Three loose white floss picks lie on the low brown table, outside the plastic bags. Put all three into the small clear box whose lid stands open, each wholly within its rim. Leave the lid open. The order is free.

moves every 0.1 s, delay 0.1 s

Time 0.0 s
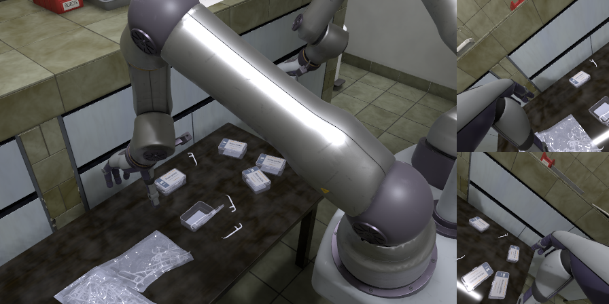C539 R537670518500600500427500569106t516488636i528615637m505616638r482616634 L445676430500600500572500431106t517512636i528385637m505384638r482384634

hold
Lt508496501i500496499m500499500
Lt540471501i501489495m500488499r500496499
Lt563438485i503473485m500473494r498484494
Lt556410463i504465475m500458482r497470485
Lt513404448i504469474m500460477r497470483
Lt485432460m500476483r497473480
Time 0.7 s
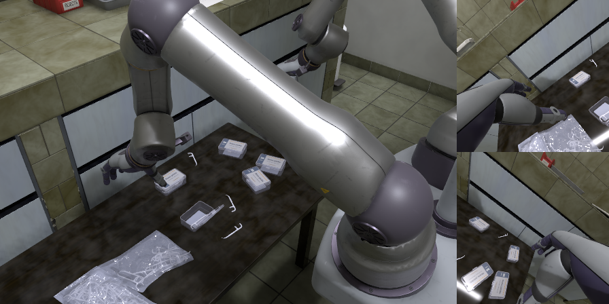C539 R537670518500600500427500569106t516488636i528615637m505616638r482616634 L445676430500600500572500431081t581456624i531360624m506358632r481368628

Lt477465479i500497496m500490491r499489491
Lt487489495i500503503m500500499r499494494
Lt492502506i499511511m500529520r501511509
Lt490512514i498518516m500590524r506559525
Lt482519517i497522517m500626485r510611502
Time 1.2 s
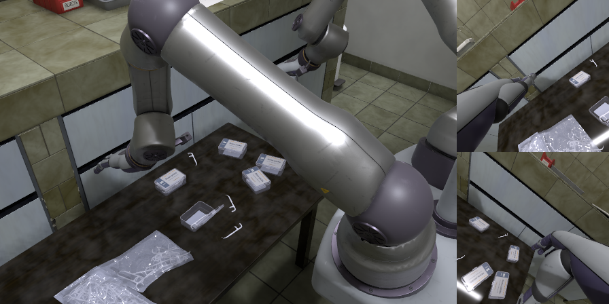C539 R537670518500600500427500569106t516488636i528615637m505616638r482616634 L445676430500600500572500431029t564389586i533347612m506340620r478346612

Lt476520513i498517511m500605450r509611465
Lt480511506i499511507r505572447
Lt490507501i499509505m500513476
Lt497503500m500503490r500506485
Lt500504501m500501494r500502490
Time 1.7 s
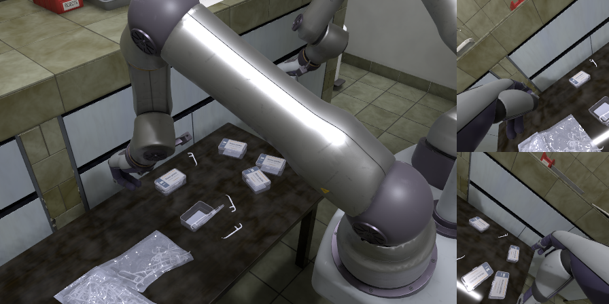C539 R537670518500600500427500569106t516488636i528615637m505616638r482616634 L445676430500600500572500431000t536411603i530372631m506471589r489473587

L504503501499501500500i500501500
L517513502498503500500m500500498
L538527505495507500500
L559537508494512501500
L576541510495517501500
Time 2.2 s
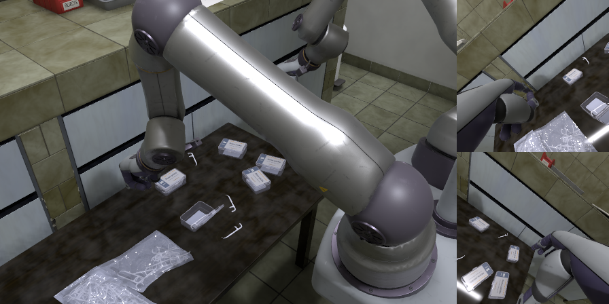C539 R537670518500600500427500569106t516488636i528615637m506616638r482616634 L453682431500600496568497427000t536415604i529376633m506472584r489475577

L583537509499519500500
L580529506502519498500
L568519502503515496500
L542510500502509496500
L517504500501504497500
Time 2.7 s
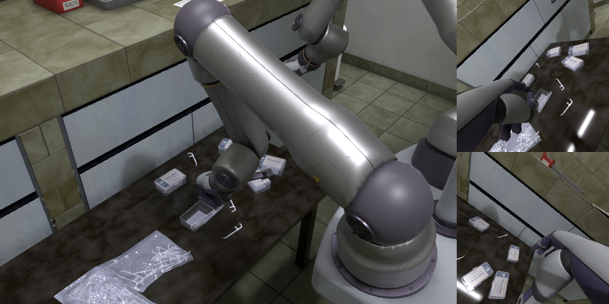C539 R537670518500600500427500569106t516488636i528615637m506616638r482616634 L493699434500600494542495409000t536415604i529376633m506472584r489475577

L503501500
hold
hold
hold
hold
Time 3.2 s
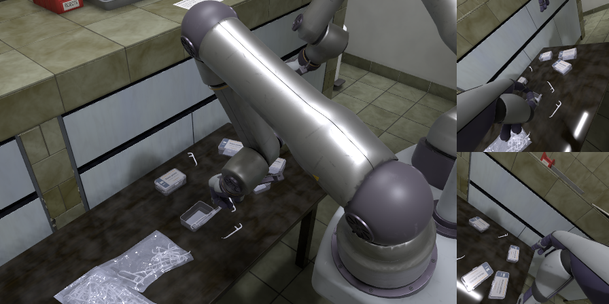C539 R537670518500600500427500569106t516488636i528615637m506616638r482616634 L498700434502600495539494408000t536415604i529376633m505472584r489475577

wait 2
L500507500
L500515500
L500523500
L500528500
L500532500
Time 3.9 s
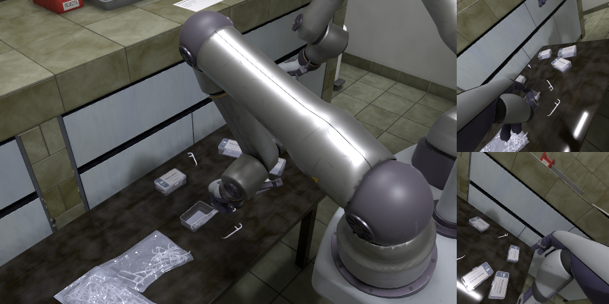C539 R537670518500600500427500569106t516488636i528615637m506616638r482616634 L498706434502600495539494408000t536415604i529376633m505472584r489475577

L500531500501500501500
L500528500
L500523500
L500518500
L500513500
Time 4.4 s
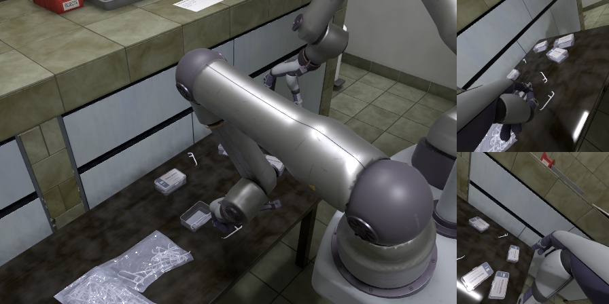C539 R537670518500600500427500569106t516488636i528615637m505616638r482616634 L498721434502600495539495408000t536415604i529376633m506472584r489475577

L500506500
hold
hold
hold
L507505503
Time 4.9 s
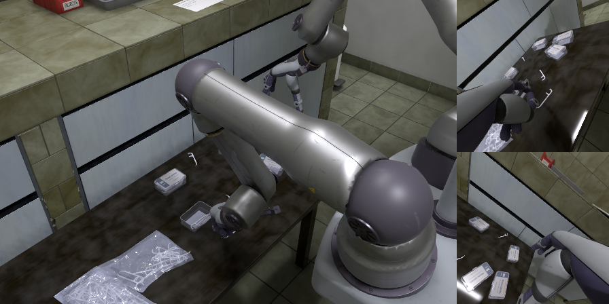C539 R537670518500600500427500569106t516488636i528615637m505616638r482616634 L498725434502600496539495408000t536415604i529376633m506472584r489475577

L513510505
L515512506
L515512506
L512512505
L509512504
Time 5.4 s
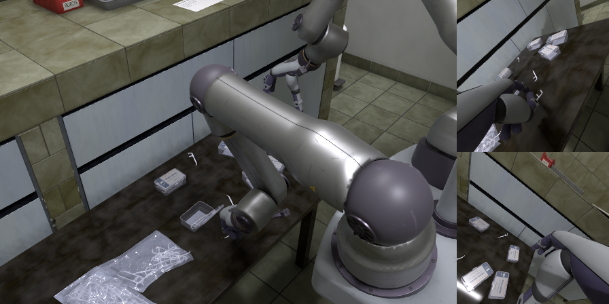C539 R537670518500600500427500569106t516488636i528615637m506616638r482616634 L505730437502600495539495408000t536415604i529376633m505472584r489475577

L507512503
L504510501
L502508501
L501506500499500499500
hold
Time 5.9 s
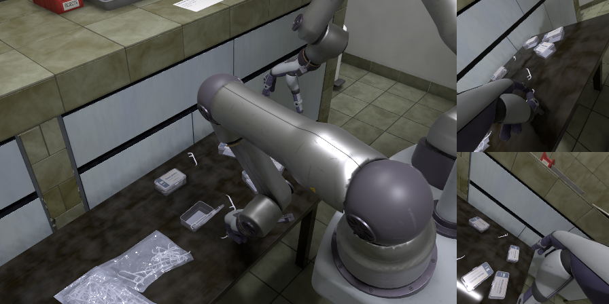C539 R537670518500600500427500569106t516488636i528615637m506616638r482616634 L507736438502600496539495408000t536415604i530375632m505472584r489475577

Li500502501
L501503500499500500500
Li500503502
L502502499
L507502495i500504502
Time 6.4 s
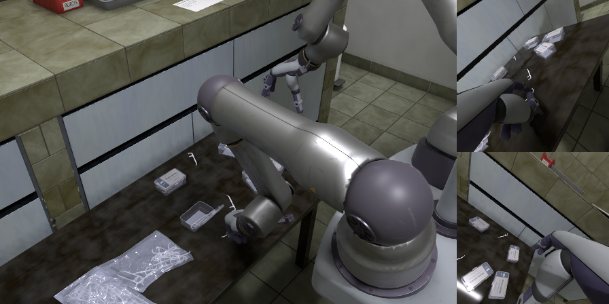C539 R537670518500600500427500569106t516488636i528615637m506616638r482616634 L507736438502600497539496408000t536415604i530374632m506472584r489475577

L514501491i500503501
L520501488i500503501
L522502487i500504501
L521502488i499505502
L517501490
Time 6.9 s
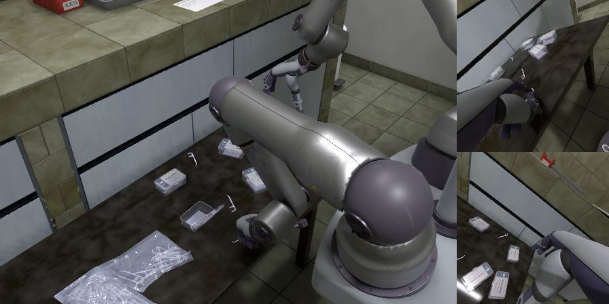C539 R537670518500600500427500569106t516488636i528615637m506616638r482616634 L516736433502600496539496408000t536415604i530374632m506472584r489475577

L511498493i499506503
L505494497
L501488499
L500482500i500499500
L500479500i500497498
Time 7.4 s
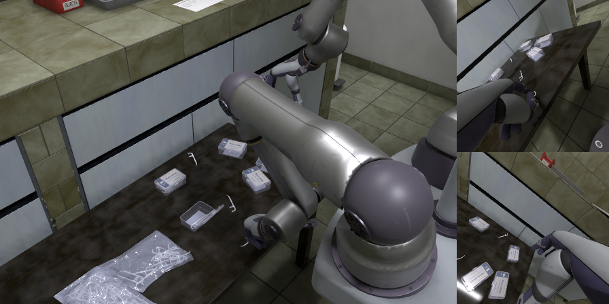C539 R537670518500600500427500569106t516488636i528615637m506616638r482616634 L519732431502600495539495408000t536415604i529380635m505472584r489475577

L500479500i500497498
L500487500i500498499
hold
L500500500
hold
hold
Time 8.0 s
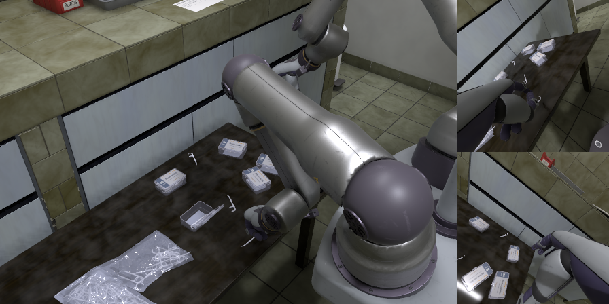C539 R537670518500600500427500569106t516488636i528615637m506616638r482616634 L519725431502600495539494408000t536415604i529376633m505472584r489475577

Lt499507508i500501500m500500501
Lt496530526i499504502m500498505r500499502
Lt490560534i499507504m500495510r500497506
Lt483584524i499508504m500495510r500495509
Lt486560510m500496508r500495509
Lt489542497m500495506
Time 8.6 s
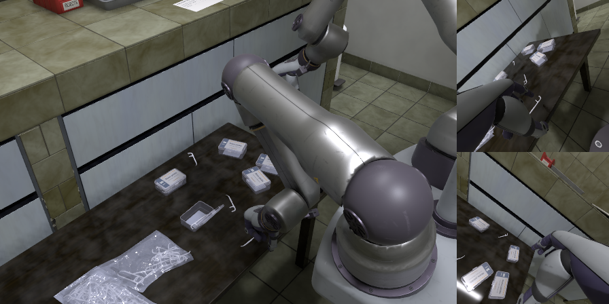C539 R537670518500600500427500569106t516488636i528615637m505616638r482616634 L519725431502600495539494408042t524484640i529384637m505468593r489472584

Lt495519496
hold
Lt499498500i500503501
L499498500500499500500t499489501i499508501
L498497501501497500500t500487501i499512501
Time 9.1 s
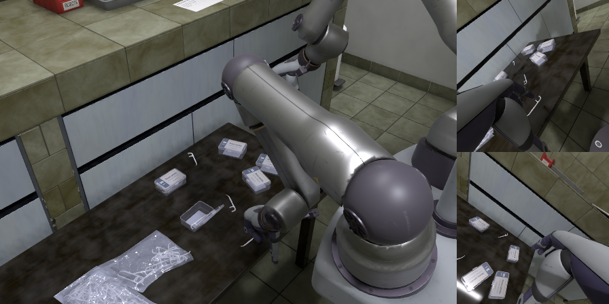C539 R537670518500600500427500569106t516488636i528615637m505616638r482616634 L519725431502600495539494408067t517509637i528387638m506463598r489469588

L497498502501495500500t500489500i499511500
L496500501501494500500t500491499i499510500
L496501502501494500500t500492494i499510496
L495501502501493500500t500490487i499510490
L495502503502492500500t500487480i499511482
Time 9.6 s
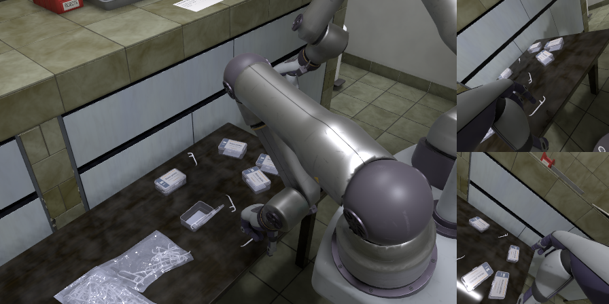C539 R537670518500600500427500569106t516488636i528615637m505616638r482616634 L517724432503600497548496412040t517490634i527405637m505463598r489469588

L495504502502491500500t500489484i499512479
L495504502501492500500t500490489i499511485
L496504503501493500500t500491494i499511492
L496505502502493500500t500489497i499509498
L496506502501494500500t500491498i499511500
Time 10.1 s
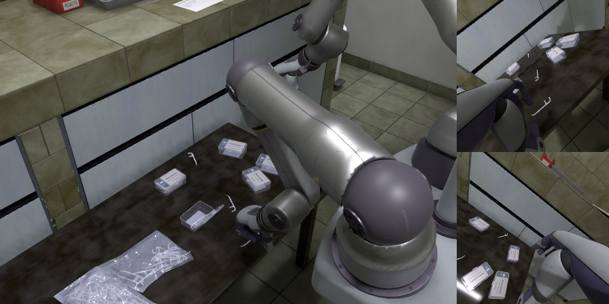C539 R537670518500600500427500569106t516488636i528615637m505616638r482616634 L515726434503600500561498420014t517473614i525423614m505463598r489469588

L497507501501495500500t500498499i500503499m500501499r500500499
L498507501501497501500t500503500i500501500m500500501r500500501
L498506501500498501500t500501500i500503500
L499505500500499500500t500498500m500500501r500500501
L500503500t500496500
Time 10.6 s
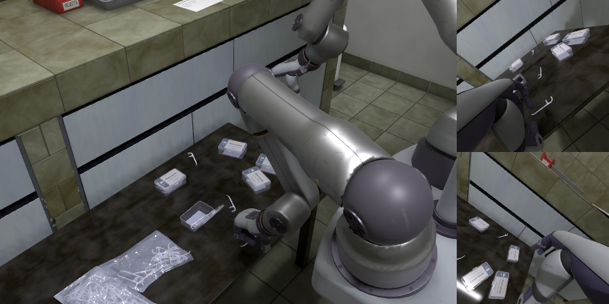C539 R537670518500600500427500569106t516488636i528615637m505616638r482616634 L513730434503600502566500425006t517469613i525431614m505463599r489469588

Lt501496499i500504498m500501498r500500498
Lt501491497i499508495m500502495r500502495
Lt500501500i500500499m500499500r500501500
Lt499501501i500497502m500499502r500500502
hold
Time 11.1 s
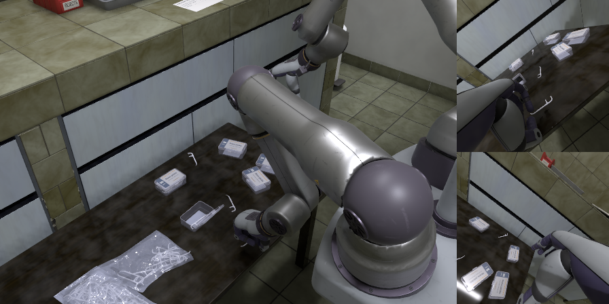C539 R537670518500600500427500569106t516488636i528615637m506616638r482616634 L513730434503600502566500425000t518463612i524436612m505464597r489471586

L498503502m500500501r500499501
L494508506
L491512508
L492513508500501500500
L493513507
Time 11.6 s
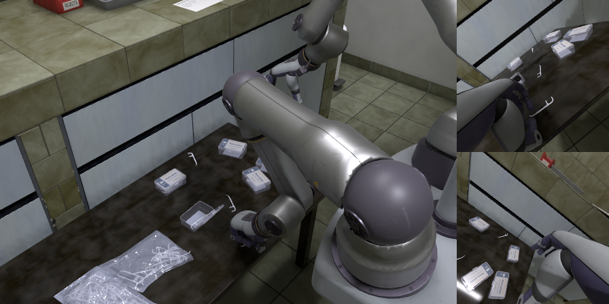C539 R537670518500600500427500569106t516488636i528615637m505616638r482616634 L511734437503600502566500425000t517465613i525433614m505464599r489469588

L495512505500501500500
L496511503
L498510502
L499508501
L499506501
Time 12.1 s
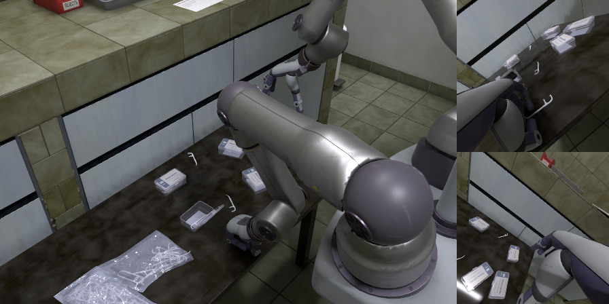C539 R537670518500600500427500569106t516488636i528615637m506616638r482616634 L509740439503600502565500424000t517465613i525433614m505464599r489469588

L500505500
Lt501501501i500499501
Li500498501
Li500498502
hold
Lt501496502i500503502
Lt501496501
Li500504501
Lt500497501i499504501
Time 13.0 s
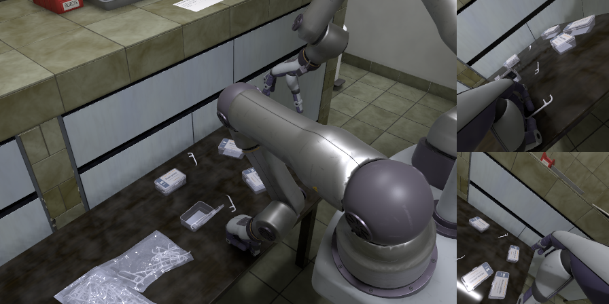C539 R537670518500600500427500569106t516488636i528615637m505616638r482616634 L508741439503600502565500424000t517463612i524436613m506464599r489469588

Li500504501
Lt500498501i500504501
Lt500497501i499504501
Lt500497501
Lt500496501i500502501
